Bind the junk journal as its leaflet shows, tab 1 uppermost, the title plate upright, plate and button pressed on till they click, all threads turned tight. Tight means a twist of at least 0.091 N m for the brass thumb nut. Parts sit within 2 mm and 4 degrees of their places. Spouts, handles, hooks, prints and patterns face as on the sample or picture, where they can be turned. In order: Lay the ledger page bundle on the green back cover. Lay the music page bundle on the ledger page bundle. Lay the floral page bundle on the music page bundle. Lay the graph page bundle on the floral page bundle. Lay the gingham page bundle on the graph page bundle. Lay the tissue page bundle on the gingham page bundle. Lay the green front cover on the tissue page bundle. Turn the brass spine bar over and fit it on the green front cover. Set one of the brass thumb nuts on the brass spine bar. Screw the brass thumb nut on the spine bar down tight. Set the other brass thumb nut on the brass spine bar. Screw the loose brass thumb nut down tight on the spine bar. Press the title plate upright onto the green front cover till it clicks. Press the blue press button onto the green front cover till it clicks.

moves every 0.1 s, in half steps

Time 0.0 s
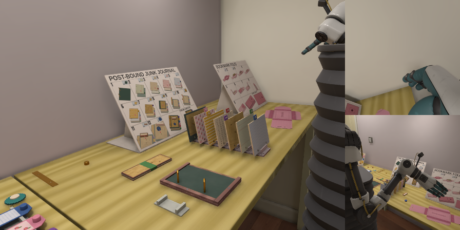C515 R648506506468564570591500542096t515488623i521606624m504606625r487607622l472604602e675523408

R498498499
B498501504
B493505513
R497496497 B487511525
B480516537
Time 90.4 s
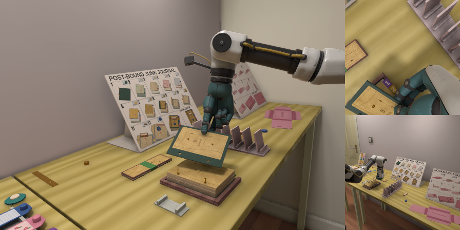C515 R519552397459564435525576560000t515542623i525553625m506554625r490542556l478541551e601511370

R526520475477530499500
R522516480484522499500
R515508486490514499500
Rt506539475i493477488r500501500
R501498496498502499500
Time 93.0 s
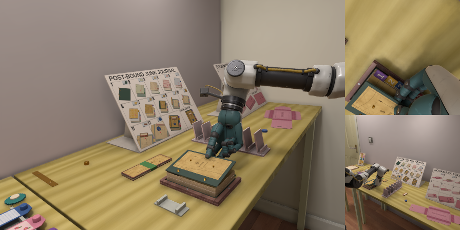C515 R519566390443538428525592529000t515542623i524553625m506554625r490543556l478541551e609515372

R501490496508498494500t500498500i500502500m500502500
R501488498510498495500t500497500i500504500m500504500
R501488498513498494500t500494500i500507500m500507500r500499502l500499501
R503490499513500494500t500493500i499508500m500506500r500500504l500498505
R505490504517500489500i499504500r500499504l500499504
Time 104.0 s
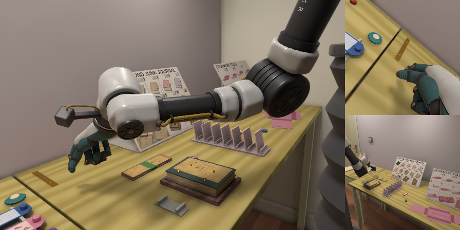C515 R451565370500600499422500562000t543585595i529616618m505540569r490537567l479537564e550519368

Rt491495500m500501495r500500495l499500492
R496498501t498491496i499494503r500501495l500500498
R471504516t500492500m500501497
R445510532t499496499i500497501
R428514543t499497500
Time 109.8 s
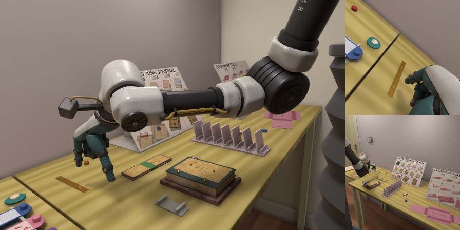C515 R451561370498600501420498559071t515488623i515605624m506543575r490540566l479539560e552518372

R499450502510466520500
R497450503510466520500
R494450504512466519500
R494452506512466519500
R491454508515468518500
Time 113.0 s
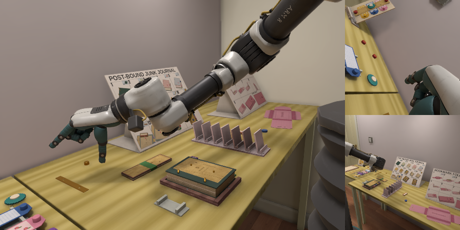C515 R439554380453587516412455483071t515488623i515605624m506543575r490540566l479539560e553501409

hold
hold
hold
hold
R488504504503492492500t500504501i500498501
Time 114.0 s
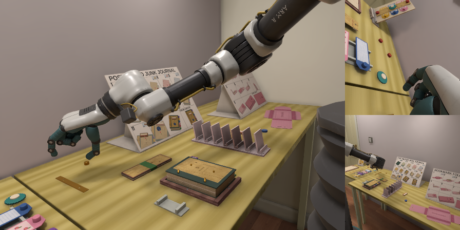C515 R434558383464593512411470464038t516510616i516584619m506543575r490540566l479539560e548501408

R485518506505476480500t501512488i501489486
R485518506503474480500t501512493i501490492
R487520508503472480500t501509497i501491498
R487522506503470480500t500504499i500495500
R486526504501468477500t499500500i500495500
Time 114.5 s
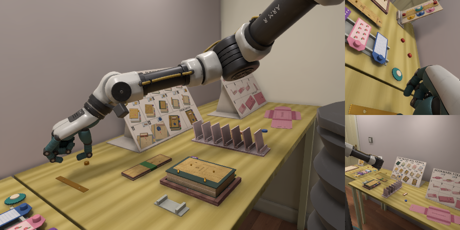C515 R430564386479597508418487444017t517524606i517570608m506543575r490540566l479539560e539505404

R487526502500466477500t500499500
R487526502497464478500t500502500
R489526502496464480500t500501500
R490524503496466480500t501503499i501496498m500500499l500500499
R496518501496472482500t501500500i500499500l501500500
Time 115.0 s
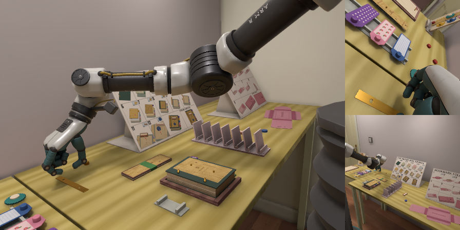C515 R427571387496600501437498422013t517526606i518565607m506543574r490540566l479539559e521511388

R499510497498482489500t501505499i501496499m500500498r500500499l500500499
R503504497t500501501i500502501m500500501r500500501l500500501
R504500499503498499500m500500501r500500501
Ri499503501
R504496499500500500500
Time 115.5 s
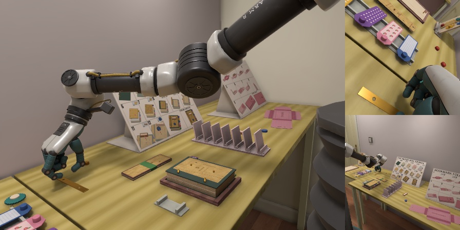C515 R427573386500600500442500419013t517527607i518567608m506543574r490540566l479539560e513510382

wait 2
R503496499
hold
R503500499
R504512499
R506524500
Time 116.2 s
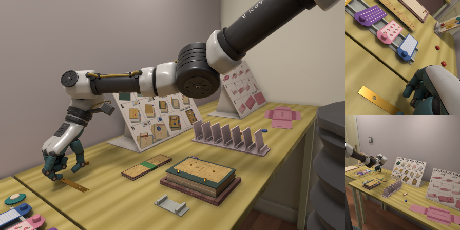C515 R427574387500600500442500419013t517527607i517567608m506543574r490540566l479539560e513510382

R506530500
R504526499
R503516499
R505510498
hold
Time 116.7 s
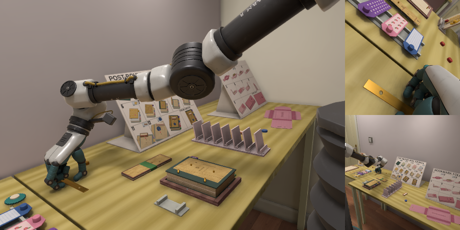C515 R427580387500600500442500419013t517527606i517567607m506543574r490540566l479539560e510510378

hold
Rt500505500i500496501
hold
Ri500496500
Ri500496500
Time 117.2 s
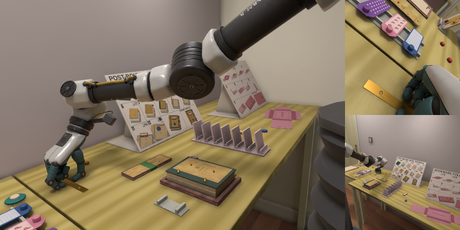C515 R427580387499600500442499419007t517531606i518564607m506543574r490540566l479539560e509510378

Ri500496500
Rt500502500i500496501
Rt500503500i500496501
Ri500496501
Ri500498501
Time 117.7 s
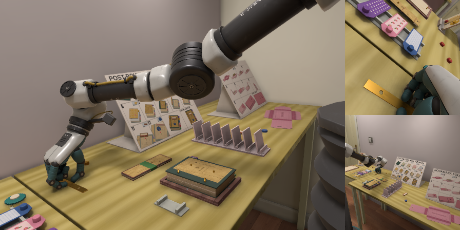C515 R427580387499600499442499419003t517533606i518559608m506543574r490540566l479539560e509510378

Rt500501499i500499499m500500499r500500499l500500499
Rt501503498i501497498m500500497r500500497l501500497
hold
Rm500500497r500500497l501500497
Rm500500497r500500497l500500497
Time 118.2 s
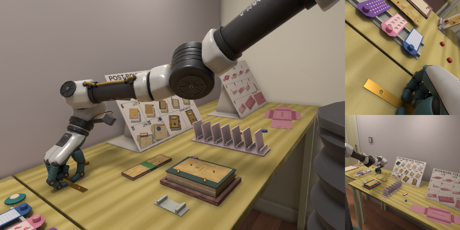C515 R427580387499600500441499419003t518534606i519560607m507543571r490540563l479539557e509510378

Rm500500497
Rm500500497r500500497l500500498
hold
Rm500500497l500500498
R509500499t500501500i500498500m500500499l500501500
R508496501t500499500i500501500m500500502r500500501l500500501
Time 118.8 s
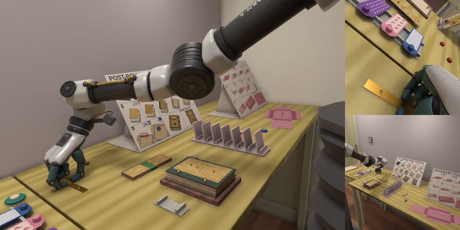C515 R427580387499600500441499419003t518534606i519560607m507544566r491540559l479540553e509510378

R509496499t500497500i500503500m500500502
R510496497t500495502i500505500
R508498494t500496501
R506500496t500498500
R505502498t500498500
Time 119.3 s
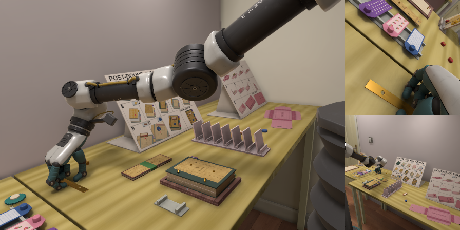C515 R428580387500600500441500419009t517530605i519564606m507544568r491540560l479539555e511511379

hold
hold
Rt500503501i499497501m500500506r499500506l500500505
hold
Ri500497501
Rt500503501i500496501
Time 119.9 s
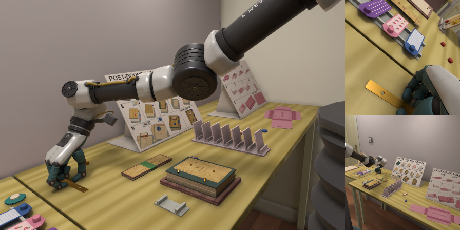C515 R428580386500600500442500419006t517532606i518562607m507543573r490540566l478539559e511510379

hold
Rt500503500i500496501
Rt500497500i500496501
Rt500500499i500499499r500500499
Rt501503498i501498498m500500497r500500497l501500497
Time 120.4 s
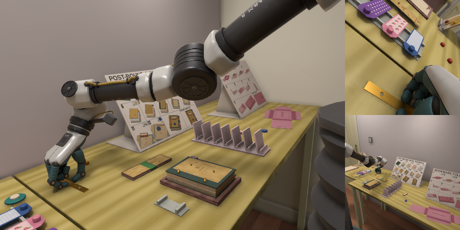C515 R428580386499600500442499419004t517532606i518558608m507543574r490540566l478539560e511510378

hold
Ri500497500m500500497r500500497
Rm500500497r500500497l501500498
Rm500500497l501500498
Rm500500497r500500497l500500498
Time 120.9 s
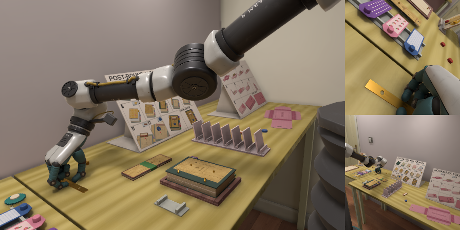C515 R428580386499600500442499419003t518533606i518559607m507544569r490540562l479539556e511510379

Rm500500497l500500498
hold
R504500499t500501500i500499500m499500500
R502498501t500499500i500501500m500500502r500500501l500500501
R501496503t500497501i500503500
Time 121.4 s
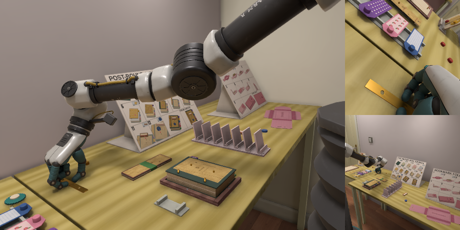C515 R428580387500600500442500419003t518533606i518560607m506543567r490540560l478540554e510510378

R499496502t500495501i499505500
R499498502
R503502499t500497500
Rt499497500
hold
hold
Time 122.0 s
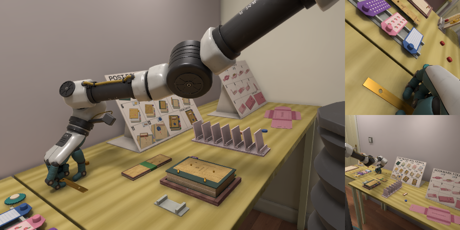C515 R427580387500600500442500419010t517528605i518564606m507544568r490540561l478540555e508509377

Ri500501501
Rt500498501
Rt500503502i500497502m499500506r500500505l501499505
Rt500503501
Rt500504501i500496501m500500505
Rt500504500i500495500
hold
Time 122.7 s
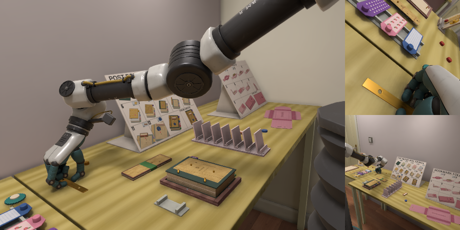C515 R427580387500600500442499419005t518532606i518560607m506543574r490540566l479538560e508509377

Rt500503500i500496501
Rt500499500i500499500
Rt500501499i500497499m500500498r500501499l500501498
Rt500502498m500500497r500500497l501500497
Rt500503499i500496499m500500497l501500497
Rm500500497r500500497l501500497
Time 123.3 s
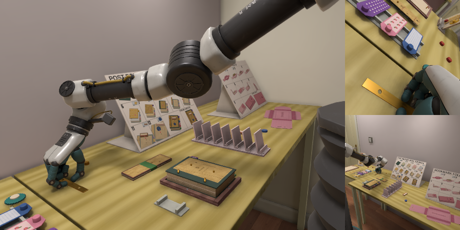C515 R427580387500600499442499419003t518533606i518559607m507543571r490540563l479539557e508509377

Ri501496499m500500497r500500497
Rm500500497r500500497l500500498
hold
R507496498m500500497r500501498l500501498
R507488498502500501500
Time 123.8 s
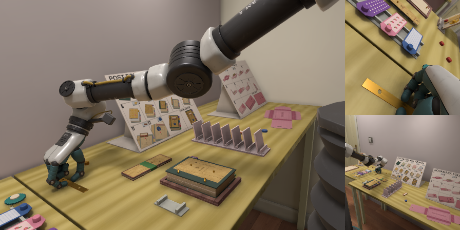C515 R427580387500600500441499419003t518533606i519559607m507543568r490540560l479539554e508509377

R510474497504500508500
R511460493503498516500t500503498m500501498r500501499l500501499
R518448483503494522500
R524436472503494522500
R530432462502494520500r499501499
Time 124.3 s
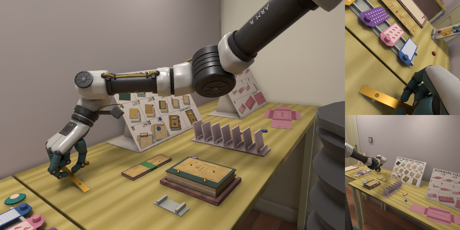C515 R429571385487599503444495417003t518533606i519559608m507544564r490541558l479541552e525511391

R535432448502496520500
R543436436503496522500
R551446425504494525500
R555458420504494525500
R553472421503494522500
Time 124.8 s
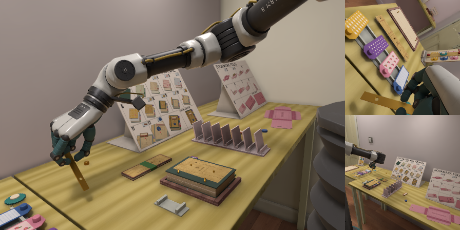C515 R438558372470595505448488415003t518533606i519559608m507544564r490542557l478541552e539491410

R546482429500494517500
R541488436499496515500
R539490442502496513500
R538492443503496516500
R534494450503496516500
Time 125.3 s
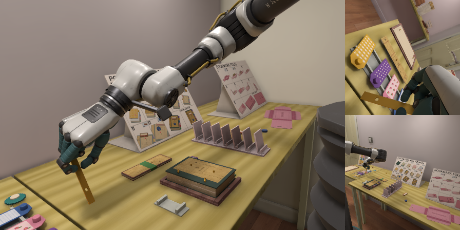C515 R448554355456590506454483413003t518533606i519559608m507544564r490542557l478541552e545488413

R522496467502498511500
hold
hold
hold
hold
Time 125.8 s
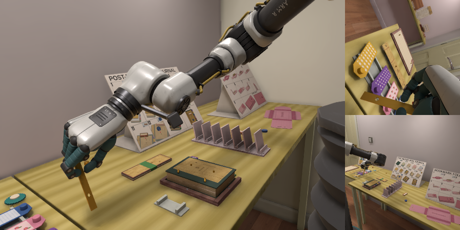C515 R452553350450586506456481412003t518533606i519559608m507544564r490542557l478541552e549495412

B499500499
B491500490
B476500475
B461500459
Ri500495497 B452501449
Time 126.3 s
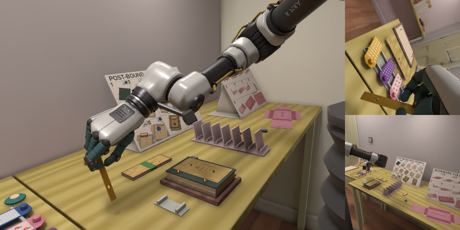C515 R463554361451587510450482415003t518533606i519559608m507544564r490542557l478541552e566494417

B448501445
B453501450
B464500461
B480500477
hold
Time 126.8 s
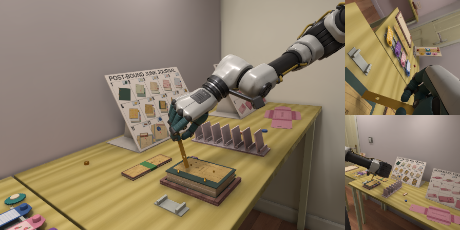C515 R500552387452586518438481424003t518533607i518559608m507544564r490542557l478541552e607495424

hold
hold
hold
hold
hold
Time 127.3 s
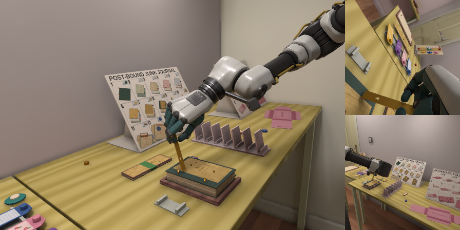C515 R498554387453587518437482424003t518533607i518559608m507544564r490542557l478541552e607494424

hold
hold
hold
R505502480497500490500
R512508460494498479500
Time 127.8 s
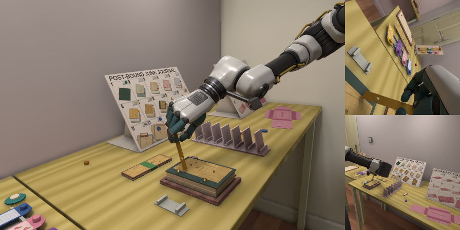C515 R498554386455588517437482425003t518533607i518559608m507544564r490542557l478541552e607495424

R516516448491496470500
R513524450489494464500
R510532457487494464500
R509536463486494461500t500502499i501495497
R505532474486494461500
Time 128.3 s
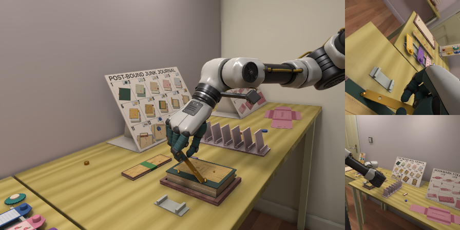C515 R503561375482598507436494423001t518534606i519556606m507544564r490542557l478541552e602517411

R499524485486494466500t500503499i500498500
R498514493491496478500i500499501
R501508496498500489500t500503501i500498502m500499510r500498509l500498507
Rt500503501i500497501
R501498498t500503501
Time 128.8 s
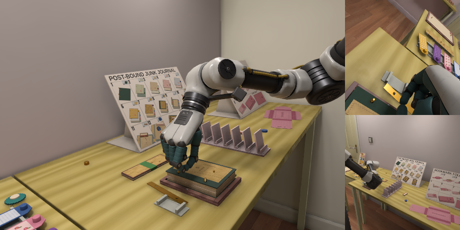C515 R503566372499600500438500422000t518538606i519553607m507543572r490540564l478539558e595523404

R501496498500500500500t500504500
Rt500504500i500499500l501500501
R500498500t500501499i500498499r500500499l501500500
Rt500501498i500497498m500500498r500500497l501501498
Ri501496498r500500498l501500498
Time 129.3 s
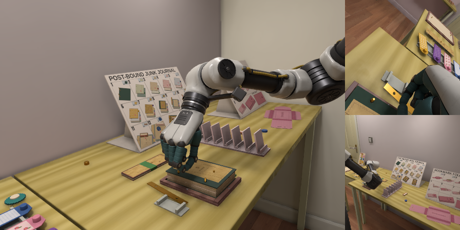C515 R503566372500600500438500422000t517540606i519552607m507543573r490540565l479539558e595523404

R484494505500502500500t500500499i500500499r500500498l500500499
R458492517500506500500t500494501i499507501m499500500r500500501l500500501
R439492524500508500500t500489502i498514501m499500502r500500502l500500502
R434494526500508500500t500488501i498514500
R438502525500510500500
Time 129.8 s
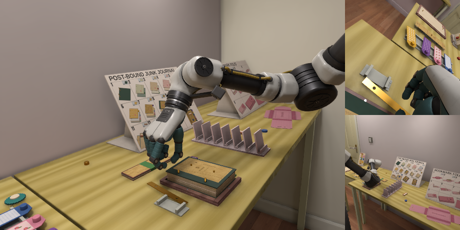C515 R491565378500600499434499425011t517528607i517565608m506543574r490540566l479539559e586526399

R444516523502512501500
R452532517502514501500
R459542514502514501500
R471540509502510501500
R486534504502506501500
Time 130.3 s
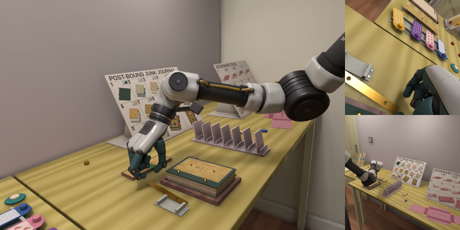C515 R481573382500600500427500432014t517527607i517567607m506543574r490540566l479539559e575529389

R497528501
R503528499
R503522499
R501514498
R501504498
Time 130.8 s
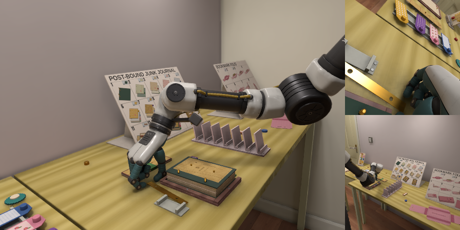C515 R480580382500600500426500433014t517526607i517567607m506543574r490540566l479539559e575530387

hold
Ri500500501
Rt500501500
hold
Rt500505500i500496501
hold
Ri500496501
Rt500502500i500495500
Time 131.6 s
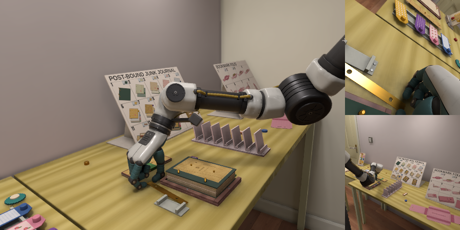C515 R480580382500600500426500433007t517531606i518564607m506543574r490540566l479539559e575530386

R504502499
Rt500502500i500495500
Rt500503500i500496501
Ri500496501
Rt500499500i500499500
Rt500501498i500498498m500500499r500500499l500500499
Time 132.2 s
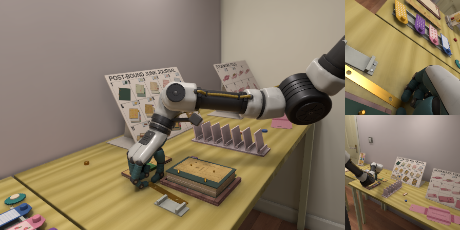C515 R480580382500600500426500433003t517533607i518559608m506543574r490540566l479539559e575530387

Rt501502498i501497498m500500497r500500497l501500497
Rt501503498i501496499
Rm500500497r500500497l501501497
Rt500503499m500500497r500500497
Rm500500497l500500498
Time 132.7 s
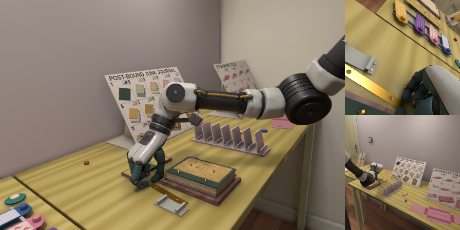C515 R480580382500600500426500433003t518533606i519559607m506543570r490540563l479540556e575530387

Rm500500497r500500497l500500498
R505498498
R505496498m500501498r500501498l500501498
R501494498500496500500
R495494496500490500500
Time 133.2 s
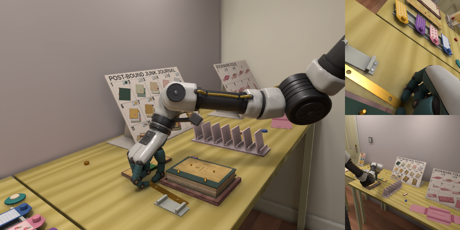C515 R480580382500600500426500432003t518533606i519559608m506544566r490540559l478541553e575530387

R485494495500482500500m500501499r500501499l500501499
R475496492500476500500
R469496492500472500500
R467496491500470500500
R467496491500470500500
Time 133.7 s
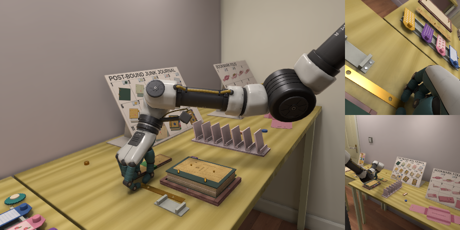C515 R474580380500600500442500419004t518533607i519559608m506545565r490541558l478542552e562526382

R465494490500470500500
R467496491502474501500
R474496491502478501500
R482496492500484500500
R489496494500490500500
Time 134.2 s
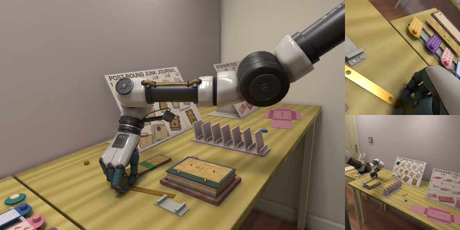C515 R466580379500600500460500409004t518533607i519559608m506545565r490541558l478542552e545514375

R495496496
hold
hold
hold
hold
R505496498
